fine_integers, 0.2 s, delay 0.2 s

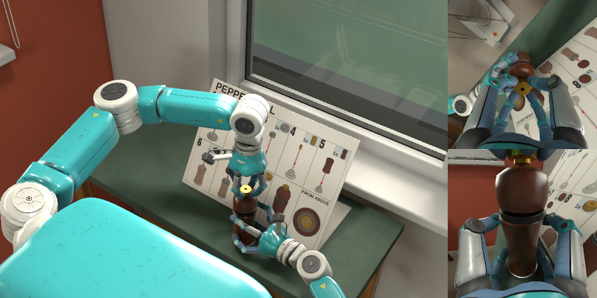R 448 51 72, 23 97 -7, 68 -21 -71, 75, tips 0 -47 123, 44 0 123, 0 41 123, -43 0 123. L 450 52 182, 0 1 -100, 6 100 1, 24, tips 0 20 123, 19 0 123, 0 -17 123, -17 0 123. Camera -353 -406 1121, 63 41 -66, 54 -84 0
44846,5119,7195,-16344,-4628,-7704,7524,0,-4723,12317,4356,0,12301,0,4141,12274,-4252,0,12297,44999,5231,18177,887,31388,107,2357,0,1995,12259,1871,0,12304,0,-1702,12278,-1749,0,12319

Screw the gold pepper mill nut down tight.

44841,5105,7213,-16322,-4631,-7716,6013,0,-3902,12235,2554,400,12002,0,2437,11920,-2455,400,11996,45049,5248,18161,5896,30848,111,588,0,1002,11861,362,0,11554,0,-320,11554,-289,0,11520
